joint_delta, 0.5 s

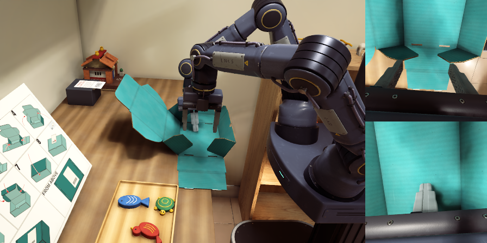R joints -38 47 -52 99 36 61 -111, 451 -137 847, -13 28 -95, 99 -6 -16, 0. L joints 0 43 44 88 -44 79 -39, 459 30 950, 0 0 -100, -100 9 0, 81. Torso joints 449. Base. Camera 567 791 1393, -6 -87 -49, -100 4 5

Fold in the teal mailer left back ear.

R504506504503505491497500 L500502499498500501499528 B500500500
